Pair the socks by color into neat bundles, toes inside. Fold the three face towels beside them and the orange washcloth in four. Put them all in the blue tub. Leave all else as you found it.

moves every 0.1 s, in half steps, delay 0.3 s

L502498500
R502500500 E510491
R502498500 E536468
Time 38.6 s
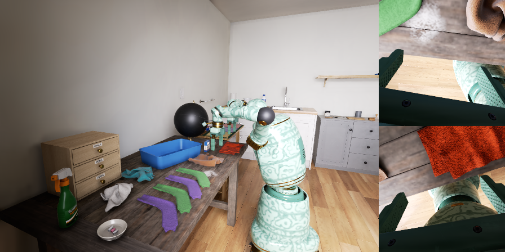C512 R589594650500600500553501585110e623546714 L546597559500600500553500585110e599540510

E568440
L500500500 E594417
E601410
E587423
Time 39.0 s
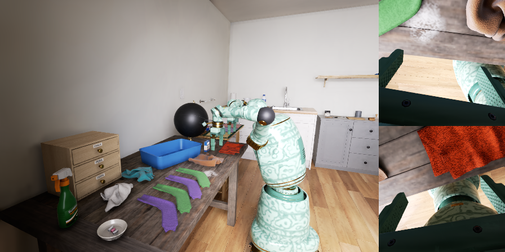C512 R589594650500600500553500585110e623546714 L546597559500600500553500585110e599540510

E556450
hold
hold
hold
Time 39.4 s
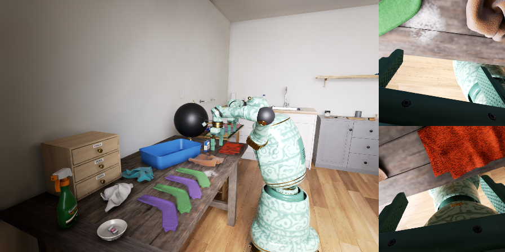C512 R589594650500600500553500585110e623546714 L546597559500600500553500585110e599540510

hold
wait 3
R503492499 L503492499e507486503
R503482499e509480495 L503482497e514468508
R505470498501500503500e515466491 L505470498e514454508
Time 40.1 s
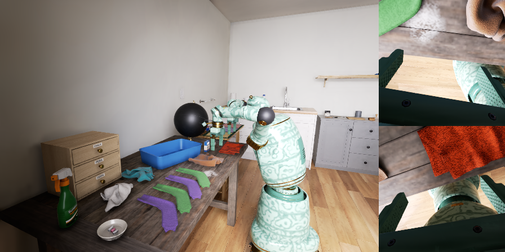C512 R589594650500600500553500585110e623546714 L546597559500600500553500585110e599540510

R503460497e517458490 L504460500502500501500e510446507
R503452499e520452489 L503452499e510442507
R503448499e521450487 L503448499e510442507
R502452501e520452489 L503452499e506446502
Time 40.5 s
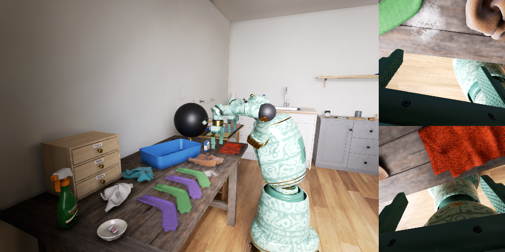C512 R590589650499600500553500585110e626540712 L547592559500600500553500585110e602531512

R500456500e518454488 L502456501e502450501
R501458498e516456489 L500458500e502452501
R501462498e516458489 L501462498e501454498
R502460501e515458491 L503460499e501456498
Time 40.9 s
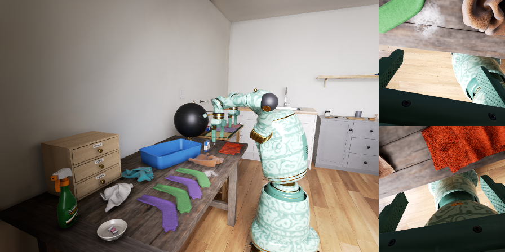C512 R590578650499600500553501585110e631529709 L547581559499600500553500585110e603519513

R502456501e516458489 L500456500e501454498
R502460501e516458489 L500458500e501454498
R500462500e514458488 L502460501e501456498
R500458500e514458488 L500460500e501456498
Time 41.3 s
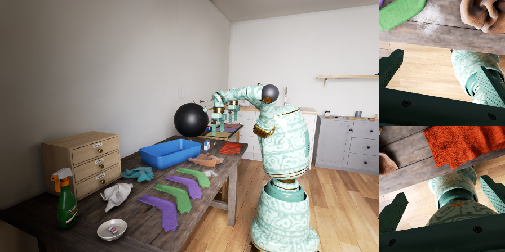C512 R590569650499600500553501585110e634520707 L547572559499600500553500585110e603508513

R500458500e514458488 L500458500e500456500
R500462500e511460490 L502462501e499458497
R500462500e511460490 L502462501e498458499
R499460502e513460490 L500460500e500456500
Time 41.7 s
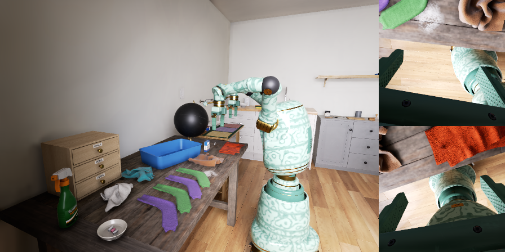C512 R590560650499600500553501585110e637510705 L547564559499600500553500585110e603499513

R501460503e510460491 L500460500e500456500
R500458500e511458490 L499458502e497456501
R500460500500500500500e509458489 L499460502e497458501
R499470502e508464492 L500470500e496460500
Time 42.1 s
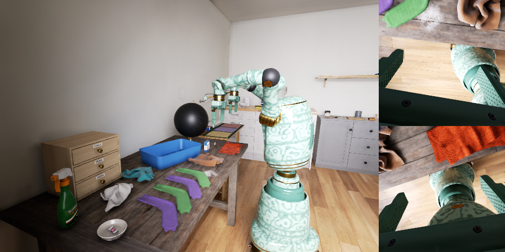C512 R590552650499600500553501585110e640502702 L547555559499600500553500585110e603489513

R499480502e504472495 L500480500500500500500e494468499
L499490502e494484499
R500498500
hold
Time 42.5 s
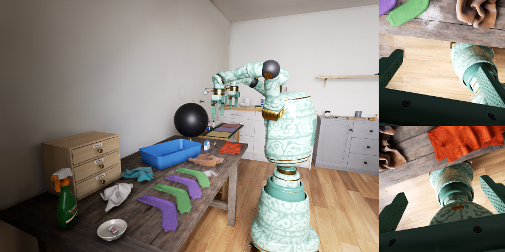C512 R590544650499600500553501585110e641494701 L547548559499600500553500585110e602480514

R500496500500500500500
hold
hold
B500501500
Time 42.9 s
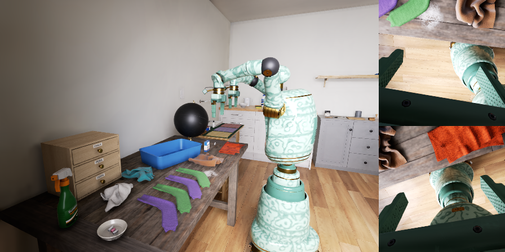C512 R589544651499600500553501585110e641493701 L546547560499600500553500585110e601480514

B500504500
B500509501
B500513502
B500517502
